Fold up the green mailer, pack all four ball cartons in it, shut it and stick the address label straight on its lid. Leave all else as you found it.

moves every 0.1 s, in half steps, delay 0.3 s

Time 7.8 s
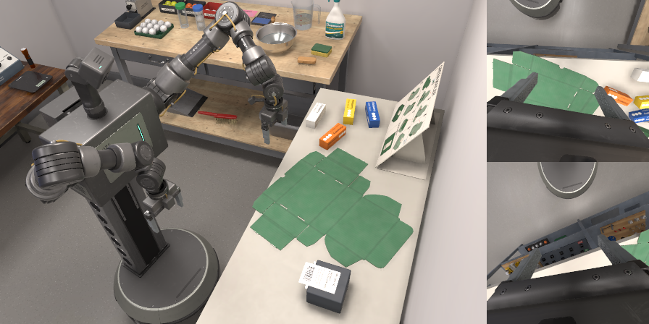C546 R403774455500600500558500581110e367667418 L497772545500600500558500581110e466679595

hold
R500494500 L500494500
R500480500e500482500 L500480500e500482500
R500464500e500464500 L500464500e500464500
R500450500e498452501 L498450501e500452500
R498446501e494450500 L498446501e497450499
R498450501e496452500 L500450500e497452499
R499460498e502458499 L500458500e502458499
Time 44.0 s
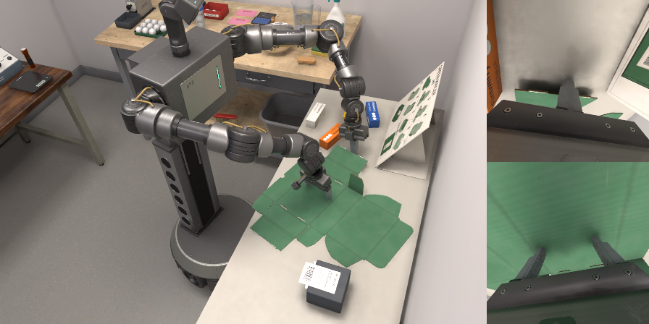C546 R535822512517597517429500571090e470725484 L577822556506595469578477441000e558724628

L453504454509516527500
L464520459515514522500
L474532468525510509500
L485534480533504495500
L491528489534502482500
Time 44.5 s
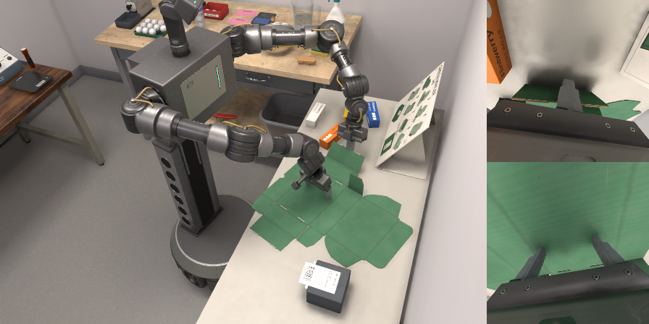C546 R535822512517597517430500571090e470725484 L569817549487595471573489432000e558721622

L495520493531500474500
L497510493530500473500e481486421
L494506492528500473500e477486423
L497498493515500485500e487488453
L496492491500502500500
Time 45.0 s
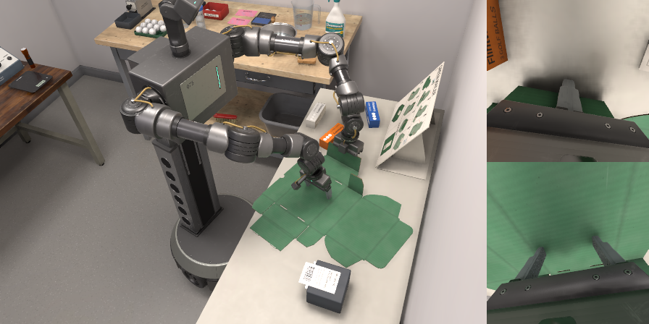C546 R535822512517597517430500571090e470725484 L565823545495600495571500429000e555722601

L494480492485500515500
L493470488476500525500
R501520502 L485460480473500528500
L478454472472500527500
R502520504 L466454460482500518500
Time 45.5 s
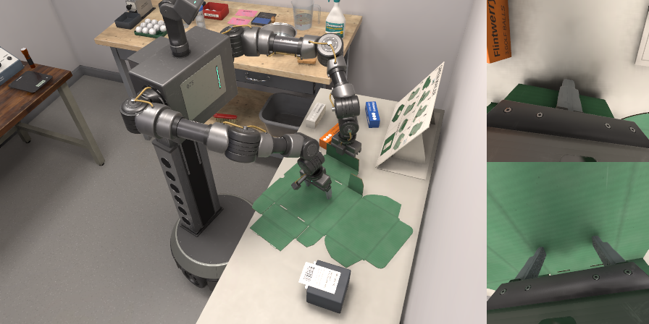C546 R535822512517597517430500571090e470725484 L565820545498600498571500429000e554719595

L453462450
L444478439507502495500
L445494440515500485500
L464502459514500486500
R501520502 L490498487
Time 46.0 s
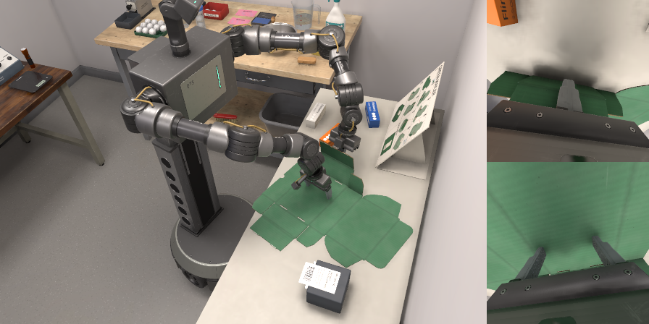C546 R535822512517597517430500571090e470725484 L556809536483597483571500429000e556716603

L526478522e505474517
L552454548e513458547
L559434554e512448556
L549422547
L521418519
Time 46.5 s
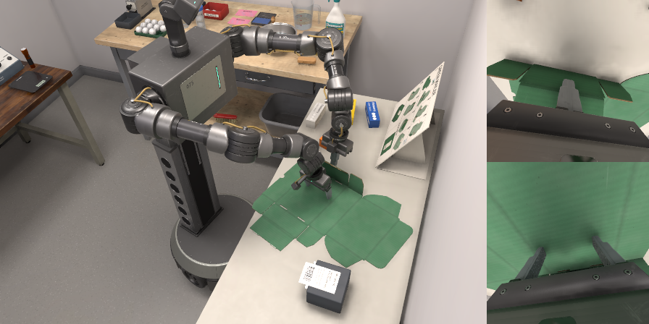C546 R535822512517597517430500571090e470725484 L553806532491599490571499429000e553713594

L497420493
L489450483
hold
hold
hold
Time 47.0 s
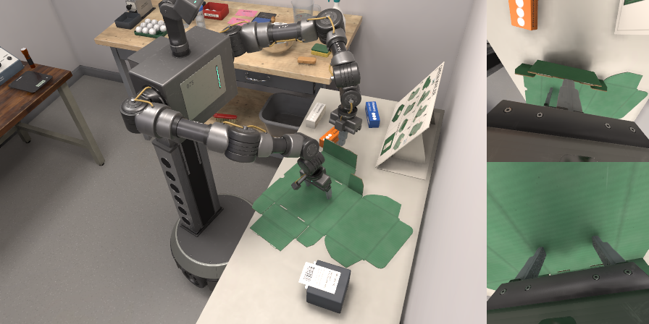C546 R535822512517597517430500571090e470725484 L558786538491599489570499429000e554700603

hold
hold
L503502497
L505504496
L507504495
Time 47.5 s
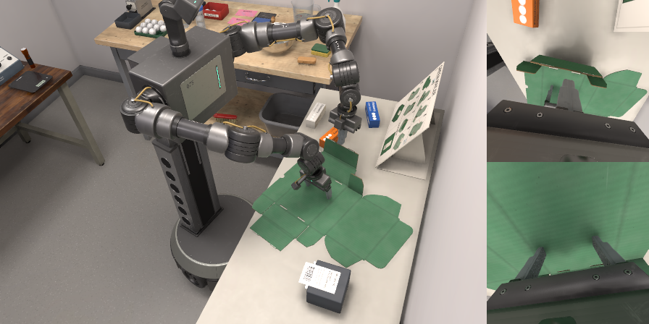C546 R535822512517597517430500571090e470725484 L558785538490599490571499429000e554698603

hold
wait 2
R500508504
R497492503500500500460 L500504494501500502540
R485462500498502501460 L474502469499500503540
R468438490496504500460 L444500443497500503540
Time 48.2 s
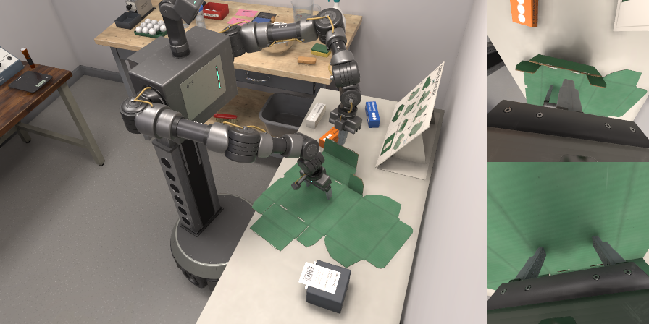C546 R535822512517597517430500571090e470725484 L558785537490599490570500429000e554699602

R436450476489506500460 L424498425495500504540
R411480467487508501460 L422500422495500504540e481506439
R402498460486510502460 L426500420495500504540e477502438
R402504460484510502460e465476447 L429502423495500504540
R402504462484510502468 L428506426495500504535
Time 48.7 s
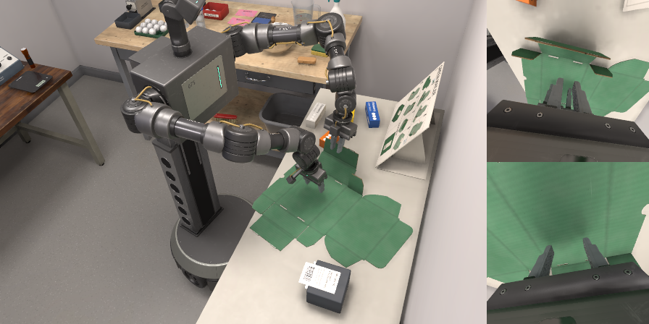C546 R528814510517598513431503573050e467717476 L550786528488599488571500429026e552700595

R401502465484510502500 L429512428495500504500
R400502463484510502500 L439536436495500504500
R399504464484510502500 L452564451
R400504463484510502500e483484481 L473586470
R403504464484510502500 L490598487498500501500
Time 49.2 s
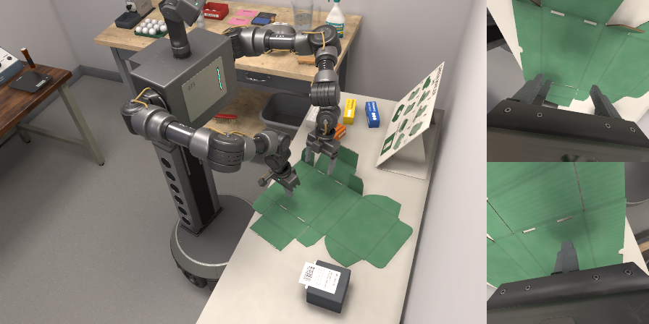C546 R504814501517598498438513577000e458712463 L531787509484598485571500429090e545703579

R406512465484508502500 L500602500
R414524469486508502500 L502602504
R444534480490506502500 L501582502
R477540492 L500558500
R495536498 L500538500
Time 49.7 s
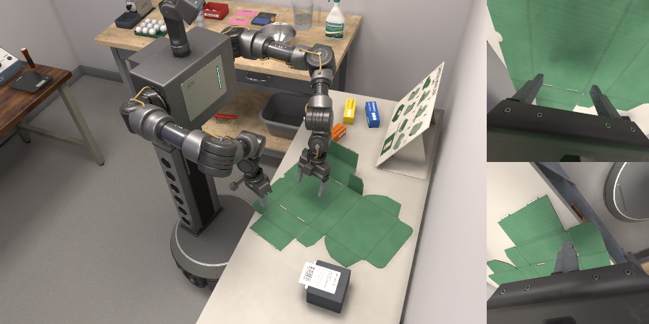C546 R478815492516597483444523580000e453710457 L524808501483597484571501429090e541718570

R500524500 L501528502
R500512500 L501520502e497508497
L500516500e496504495
L498516501
hold
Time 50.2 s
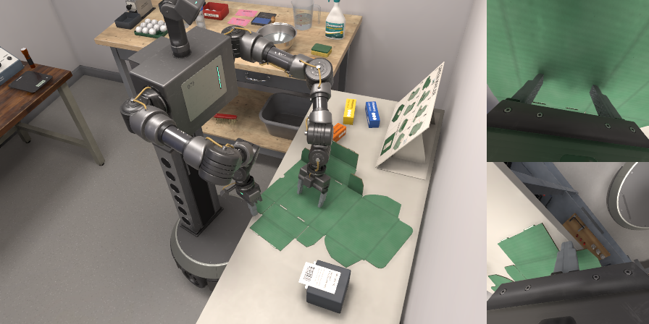C546 R471823489514597478446526580000e453718457 L525822501483597483571500429090e540728569

hold
R509504507 L498520501
R515502511 L498522501
R516496513
R511486506
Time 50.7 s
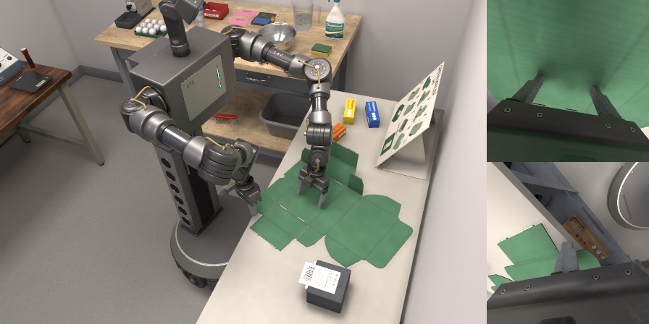C546 R471823489515596478446526580000e453718457 L525822501483597483571500429090e539727568

R514470507 L498522501
R517458510e506456508
R525450518
R525452520503498497500
R510476504506498493500
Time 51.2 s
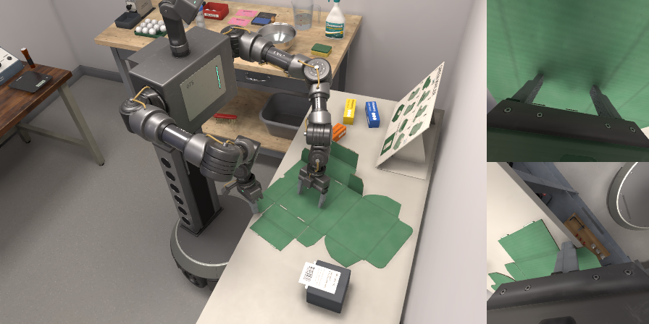C546 R472820490513596477446526580000e455716459 L525822501483597483571500429090e539727568

R489512483511498489500
R480550472517494484500
R485568478520490481500
R503550492517486482500
R520518507511486485500
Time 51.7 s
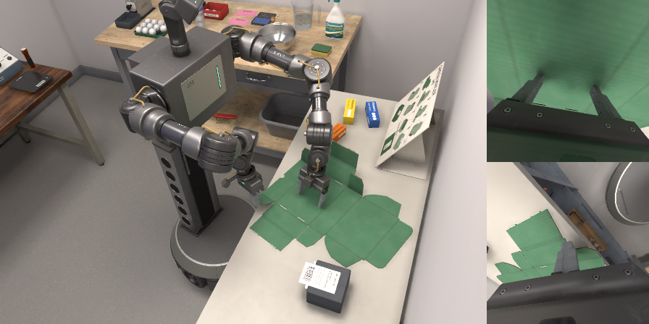C546 R474813492517597481446526580000e453709457 L525822501483597483571500429090e539727568

R528482516508488488500
R525464520505488491500e495474493 L498522501
R537450532503488492500e523456514
R548450549499486498500 L498522501
R564458567
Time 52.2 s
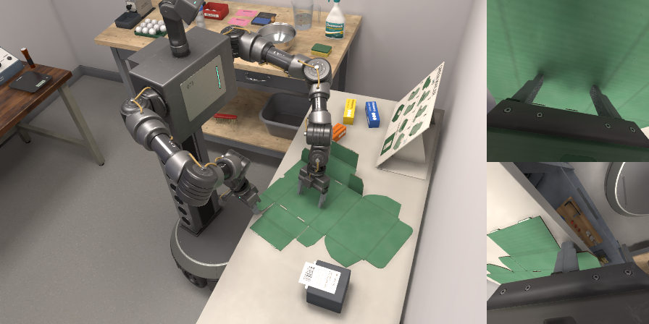C546 R474821490531595494441524577000e438721443 L525822501483597483570500429090e539727568

R576472575497496503500
R579502576502500499500
R571530568506500493500e553534556
R550552549
R530558526503500497500
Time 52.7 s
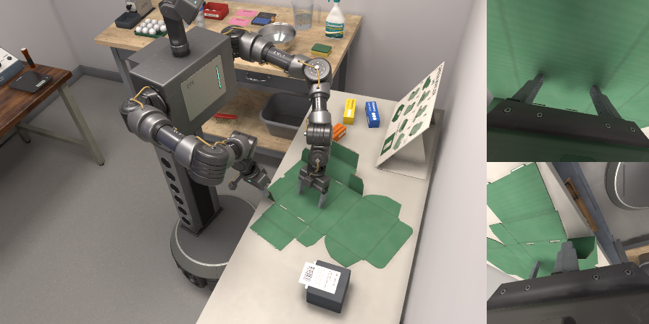C546 R486810503533594497435525572000e451711454 L525822501483597483570500429090e539727568

R513546512
R505518502
R500470496
R494430492499500503500e501432497
R486404482493508509500e505396511
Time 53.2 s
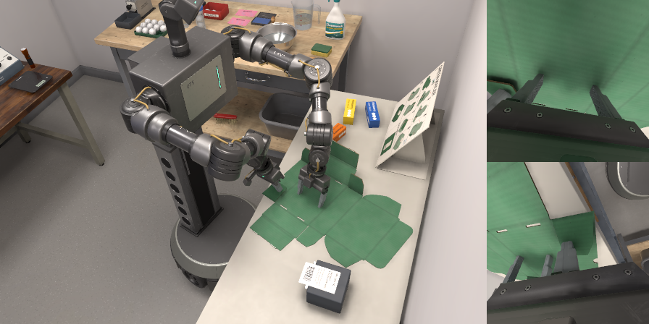C546 R497820514536593499436525573000e459722464 L525822501483597483570500429090e539727568

R477404466488514518500e508394525
R482436434488518518500e486422497
R490468402489518515500
R496494385492518512500
R504500384493516509500
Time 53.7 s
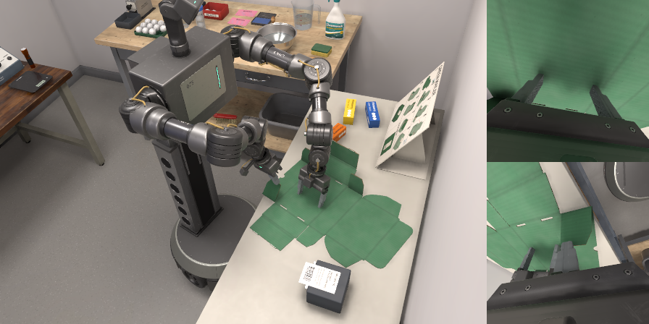C546 R494804511531595494438525575000e459705465 L525822501483597483570500429090e539727568

R517514389495510509500
R531526396494506507500
R541534401495502504500e485522480
R545538404495500504500e493524488
R546540406e500530494
